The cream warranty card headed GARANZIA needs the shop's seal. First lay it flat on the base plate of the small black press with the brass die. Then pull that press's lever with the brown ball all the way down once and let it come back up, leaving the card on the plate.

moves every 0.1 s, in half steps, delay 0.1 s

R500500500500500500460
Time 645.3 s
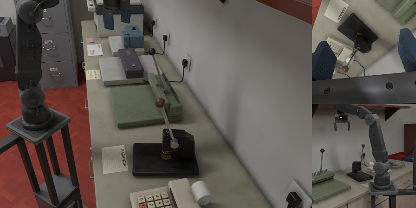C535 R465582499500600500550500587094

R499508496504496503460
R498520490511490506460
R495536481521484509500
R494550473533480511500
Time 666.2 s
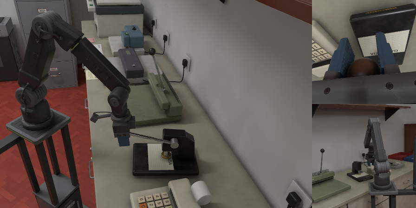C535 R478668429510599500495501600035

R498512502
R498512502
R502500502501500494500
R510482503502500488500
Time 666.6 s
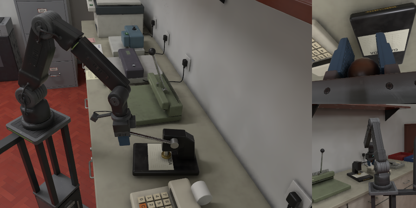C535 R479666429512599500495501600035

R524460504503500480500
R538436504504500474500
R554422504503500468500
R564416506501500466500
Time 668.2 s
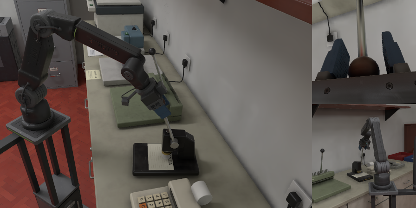C535 R514632431561579503495500600050

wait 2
R486482500500500498540
R470462498500500500540
R456442497500500500540
R448432498500500500540
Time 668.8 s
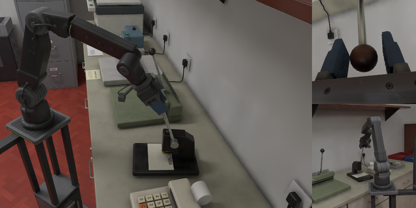C535 R510627430561579503495500600051

R446428498500500500538
R448432496
R458448498
R472464498
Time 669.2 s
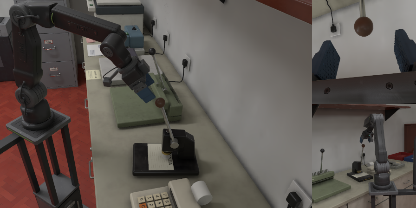C535 R498612430561579503495500600087

R486482500
R496494499
hold
hold
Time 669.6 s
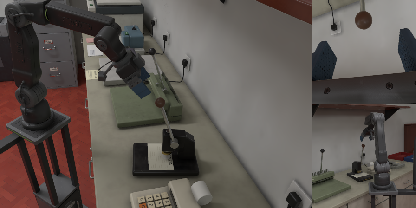C535 R496608430561579503495500600094

hold
hold
hold
hold
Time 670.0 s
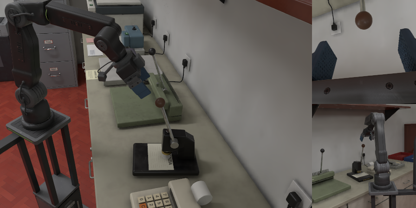C535 R496608430561579503495500600094

hold
hold
hold
hold
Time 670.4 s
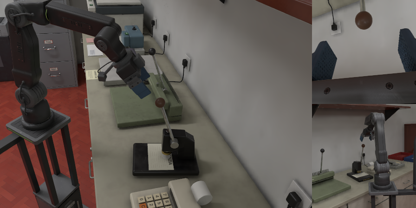C535 R496608430561579503495500600094

done
